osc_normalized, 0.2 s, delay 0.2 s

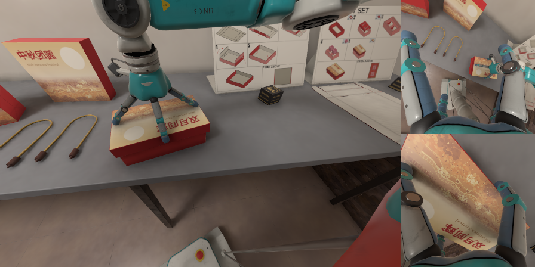R 440 -77 73, 6 -3 -100, -14 -99 2, 126, tips 0 -99 105, 65 0 124, 0 99 106, -81 0 118. L 400 198 379, 51 -31 -80, 63 -50 59, 126, tips 0 72 123, 96 0 108, 0 -73 123, -95 0 110. Base. Head -29 46. Camera 147 -39 293, 61 -33 -72, -48 -88 0

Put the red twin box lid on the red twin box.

[0.006, 0.002, -0.050, 0.006, 0.000, -0.002, -1.00, 0.000, 0.010, 0.004, 0.032, 0.000, -0.014, 0.000, 0.000, 0.000, 0.000, 0.000, 0.000, 0.000, 0.000, 0.000, 0.000, 0.000, 0.000, -1.00, 0.000, 0.000, 0.000, 0.000, 0.000, 0.000, 0.000, 0.000, 0.000, 0.000, 0.000, 0.000, 0.000, 0.000, 0.000, 0.000, 0.000]
